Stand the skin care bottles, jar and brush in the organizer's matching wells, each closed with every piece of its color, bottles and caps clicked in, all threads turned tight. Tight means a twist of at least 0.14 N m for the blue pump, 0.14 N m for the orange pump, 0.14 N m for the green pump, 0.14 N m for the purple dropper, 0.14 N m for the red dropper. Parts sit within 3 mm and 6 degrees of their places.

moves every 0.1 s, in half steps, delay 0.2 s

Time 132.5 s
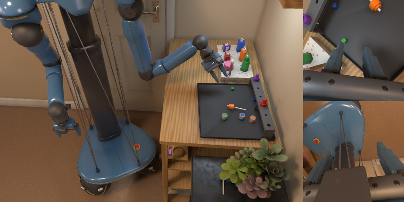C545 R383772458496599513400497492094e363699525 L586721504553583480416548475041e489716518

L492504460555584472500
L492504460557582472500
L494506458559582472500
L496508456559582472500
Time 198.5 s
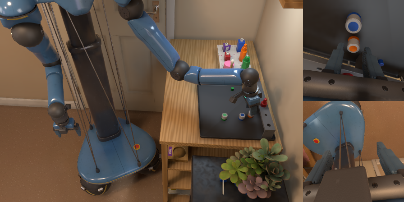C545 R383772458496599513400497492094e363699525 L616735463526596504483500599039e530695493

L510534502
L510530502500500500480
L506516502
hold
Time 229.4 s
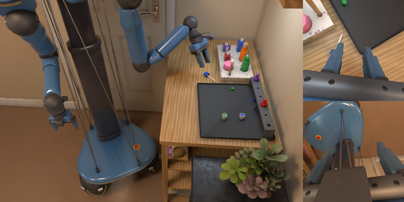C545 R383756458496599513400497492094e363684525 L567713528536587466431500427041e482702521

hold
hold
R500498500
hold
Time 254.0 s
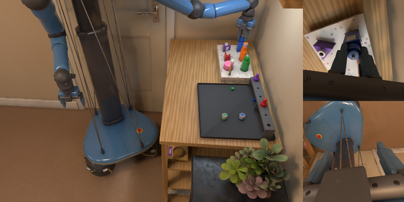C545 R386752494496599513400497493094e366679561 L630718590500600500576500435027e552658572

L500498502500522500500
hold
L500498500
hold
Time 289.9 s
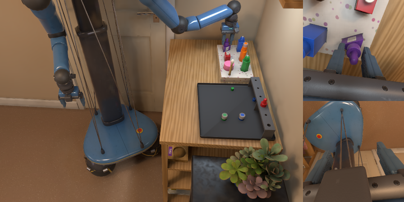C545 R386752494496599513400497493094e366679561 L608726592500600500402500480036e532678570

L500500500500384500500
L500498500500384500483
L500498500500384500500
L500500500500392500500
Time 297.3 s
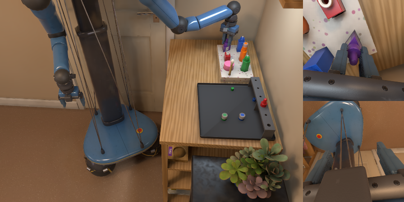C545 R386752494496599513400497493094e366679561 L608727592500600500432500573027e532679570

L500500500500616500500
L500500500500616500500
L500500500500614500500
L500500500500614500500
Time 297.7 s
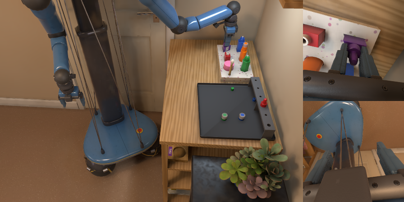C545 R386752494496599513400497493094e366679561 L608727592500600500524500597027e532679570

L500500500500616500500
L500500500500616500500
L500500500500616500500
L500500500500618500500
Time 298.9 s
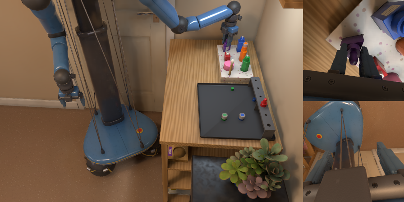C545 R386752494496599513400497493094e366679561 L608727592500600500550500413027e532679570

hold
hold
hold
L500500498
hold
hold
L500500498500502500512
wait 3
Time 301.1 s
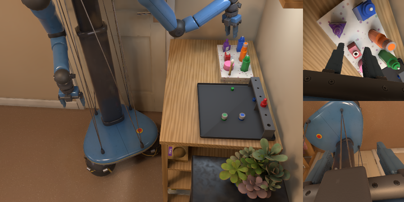C545 R386752494496599513400497493094e366679561 L610704578519598498569485429039e529682565

L514494360461438486503
L514498360458436490500
L512498360456436496500
L512498360452438500500
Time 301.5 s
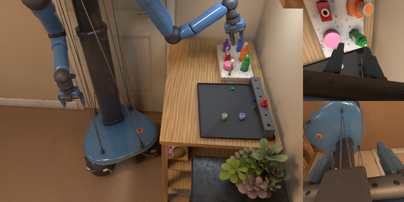C545 R386752494496599513400497493094e366679561 L613699547535593488588463472039e524685555

L512500360454440504500
L512500362456442508500
L512502362458444510500
L512506362461448514500
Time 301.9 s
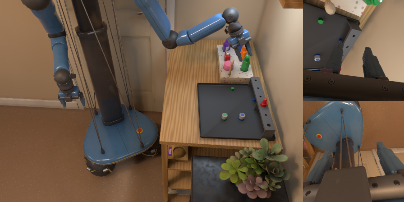C545 R386752494496599513400497493094e366679561 L615699516544587476588463529042e521686545

L516514367467454517500
L521526373475460517500
L524540395483470517500
L525548425491478516500
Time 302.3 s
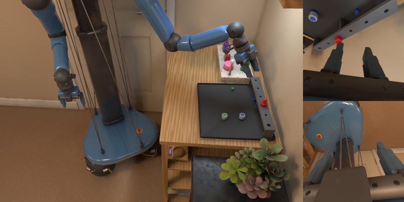C545 R386752494496599513400497493094e366679561 L618701482545584470569489572042e526681531

L524548457495486512500
L519538481
L512524495
L506508500
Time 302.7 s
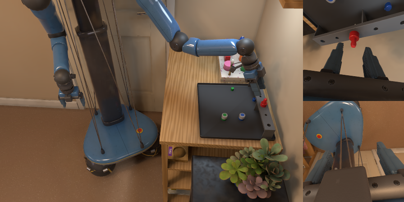C545 R386752494496599513400497493094e366679561 L623711467541587471558500581042e531674524

hold
hold
hold
L506512498
L512522495
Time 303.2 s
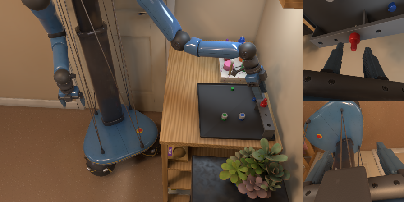C545 R386752494496599513400497493094e366679561 L624713466541586471558500581042e532674524

L514528493
L516530493
L516530491
L512526493
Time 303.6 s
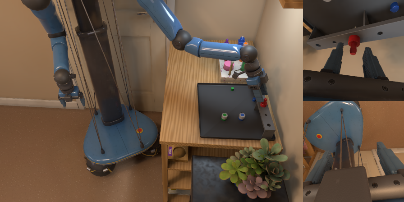C545 R386752494496599513400497493094e366679561 L627719465541587471558500581042e534671523

L510522492
L508518494500500500479
L504508496
hold
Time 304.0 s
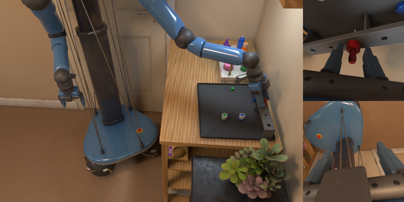C545 R386752494496599513400497493094e366679561 L630725463541587471558500581042e537668521

hold
hold
hold
L500498500500500500492
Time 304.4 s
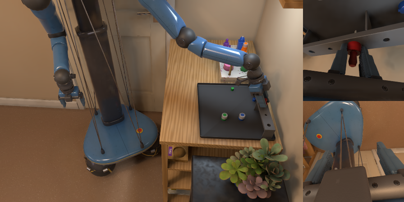C545 R386752494496599513400497493094e366679561 L630725463541587471558500581027e537667521

L500484500
L500468500
L500450500
L498438504
L495442522500494500500
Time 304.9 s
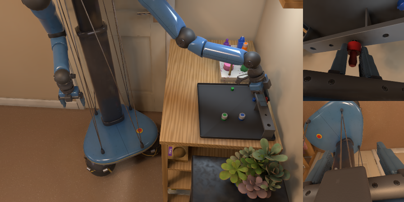C545 R386752494496599513400497493094e366679561 L630720463541587471558500581027e537668521

L492452546500484500500
L487462580500472500500
L479472611502462500500
L475480629502450500500
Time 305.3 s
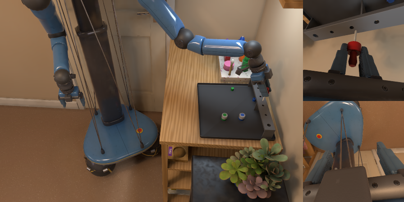C545 R386752494496599513400497493094e366679561 L629709468543586473553500585027e535671523

L472486637500440500500
L472490641500434500500
L472492641502430500500
L470492641502426502500
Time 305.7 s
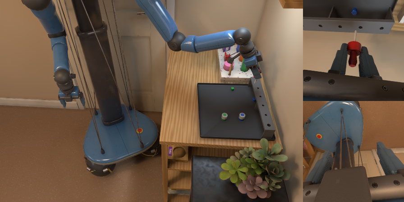C545 R386752494496599513400497493094e366679561 L623704499550586493513500599027e525682535

L468492641502426500500
L468494643502428500500
L466496643502432500500
L466498639502440500500
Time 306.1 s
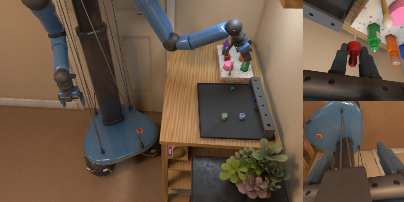C545 R386752494496599513400497493094e366679561 L617702526547586517466500594027e521685540

L466506633502446500500
L473516611502460500500
L480526585502474500500
L488532550500484500500
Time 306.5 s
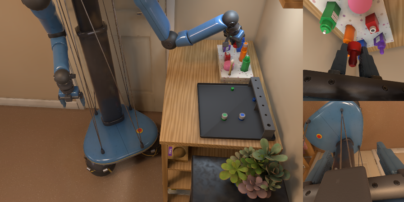C545 R386752494496599513400497493094e366679561 L609703560533586538425499566027e519688549

L493532520500492500500
L500520504
L500506500
hold
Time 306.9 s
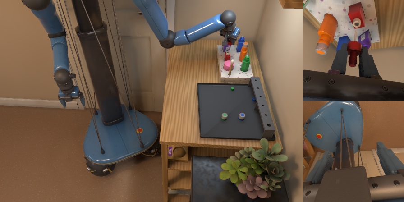C545 R386752494496599513400497493094e366679561 L607709569529586542418499558027e517689551

hold
L500508500
L500518500498500500500
L500522500
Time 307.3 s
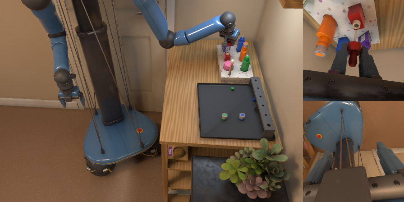C545 R386752494496599513400497493094e366679561 L607710569529586542418499558027e517689551

L500524500
L498530500
L500536500
L500534500
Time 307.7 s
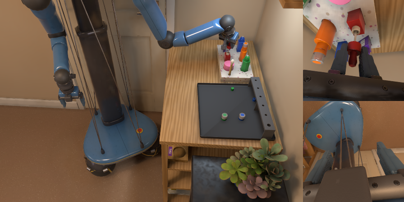C545 R386752494496599513400497493094e366679561 L607716569529587541418500558027e515690552

L500530500
L500516500
L498504500
hold
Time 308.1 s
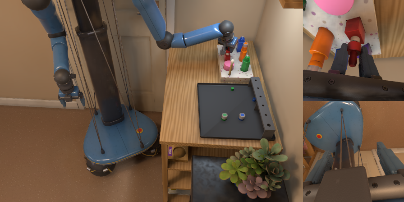C545 R386752494496599513400497493094e366679561 L607722569529587541418500558027e513690552

hold
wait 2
L502500500
L502502500500500502500
L500504500
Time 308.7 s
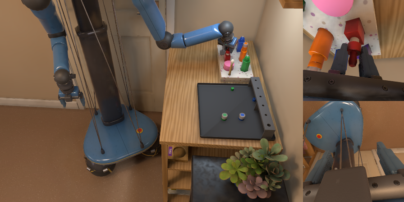C545 R386752494496599513400497493094e366679561 L607722569529587541418500558027e513691552

L500504500
hold
hold
L498500500
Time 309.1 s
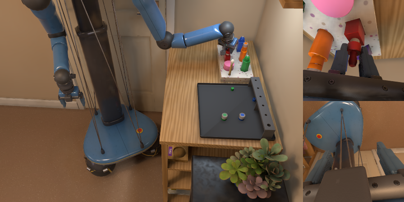C545 R386752494496599513400497493094e366679561 L607723569528587541418499558027e513690552

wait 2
L500500498
hold
L500502500
hold
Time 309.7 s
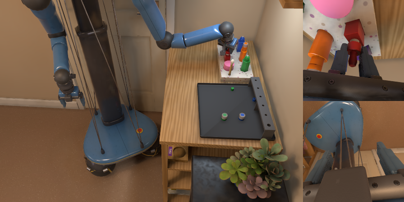C545 R386752494496599513400497493094e366679561 L607723569528587541418499558027e513690552

L500500500
hold
hold
L500498500500500500517
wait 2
L500500500
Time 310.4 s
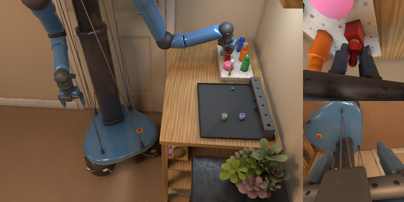C545 R386752494496599513400497493094e366679561 L607724569528587541418499558027e513690552

hold
hold
L500500500498492500500
L498500500494476502500
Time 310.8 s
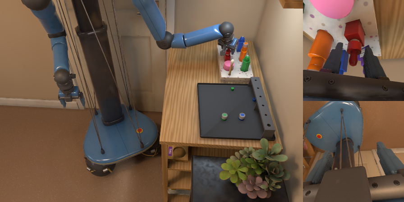C545 R386752494496599513400497493094e366679561 L607724569528587541418499558044e513690552

L498500500490454506500
L498498500484432507500
L498500500480418505500
L496500498478412501500
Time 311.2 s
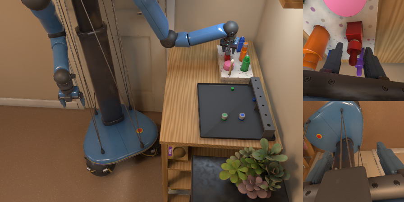C545 R386752494496599513400497493094e366679561 L607724569511591541404499527044e522686551

L496500498476410497500
L496500498476408493500
L498500498480406489500
L500500496483406485500
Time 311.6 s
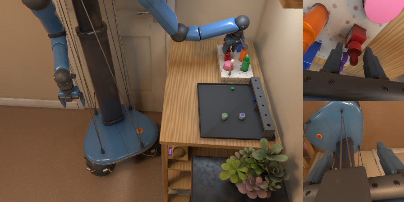C545 R386752494496599513400497493094e366679561 L606724569489597523409500459044e533679555

L500502496485406481500
L500502498487408479500
L500502498491420482500
L500502500495440486500
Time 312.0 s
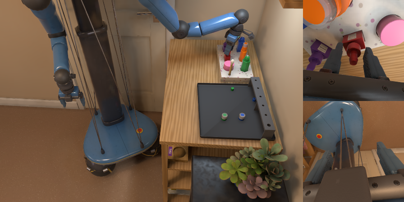C545 R386752494496599513400497493094e366679561 L606724568491599505451500413044e534679559

L500502500498464490500
L502500500500486496500
hold
hold
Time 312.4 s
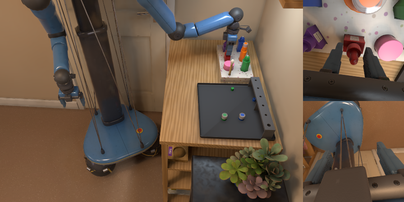C545 R386752494496599513400497493094e366679561 L606725568500600500488500401044e529682560

hold
L498500500
L498500500502500500475
hold
hold
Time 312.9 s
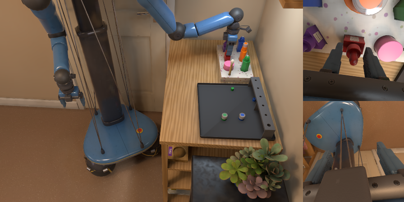C545 R386752494496599513400497493094e366679561 L606725568500600500488500401044e529682560

hold
hold
hold
L500500500500508500500
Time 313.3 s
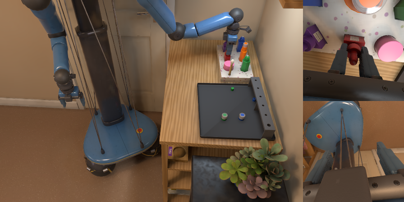C545 R386752494496599513400497493094e366679561 L606725568500600501488501401027e529682560

L500500500500550500500
L500502500500594500500
L500502500500612500500
L500502500500616500500
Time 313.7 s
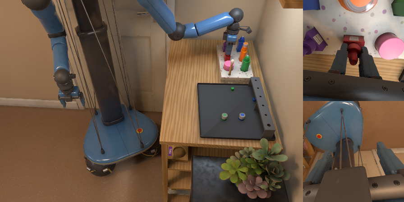C545 R386752494496599513400497493094e366679561 L606725568500600501471501404027e529682560

L500502500500618500500
L500502500500616502500
L500502500500616502500
L500502500500616502500
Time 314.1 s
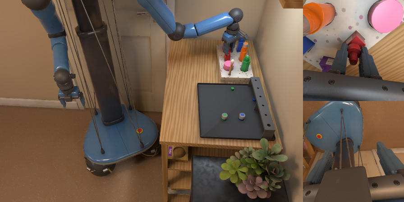C545 R386752494496599513400497493094e366679561 L606725568500600501404501472027e528683560

L500502500500618502500
L500502500500616502500
L500502500500616502500
L500502500500616502500
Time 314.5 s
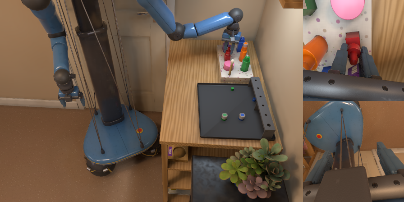C545 R386752494496599513400497493094e366679561 L606725568501600500412500548027e528683560

L500502500502616502500
L500502500502618502500
L500502500502618500500
L500502500500616500500
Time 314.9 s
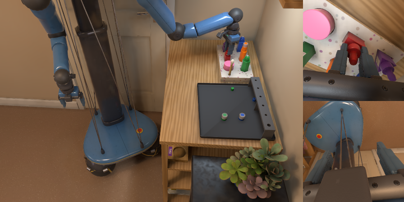C545 R386752494496599513400497493094e366679561 L606725568500600500493500600027e528683560

L500502500502616502500
L500502500502616500500
L500502500500616500500
L500502500500618500500
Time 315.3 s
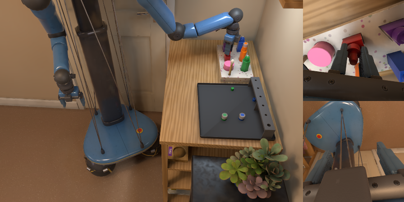C545 R386752494496599513400497493094e366679561 L606725568500600500574500567027e528683560

L500502500500618500500
L500502500500616500500
L500502500500616500500
L500502500500616500510
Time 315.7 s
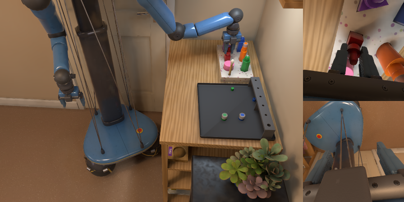C545 R386752494496599513400497493094e366679561 L606725568500600500600500495027e528683560

L500502500500616500509
L500502500500608500500
L500502500500566500500
L500502500500522500500
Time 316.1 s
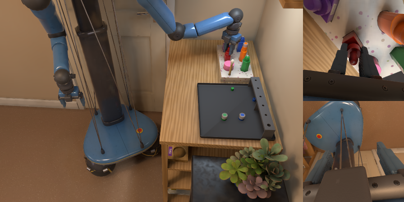C545 R386752494496599513400497493094e366679561 L606725568500600500550500413027e528683560

L500500500500504500500
hold
hold
hold
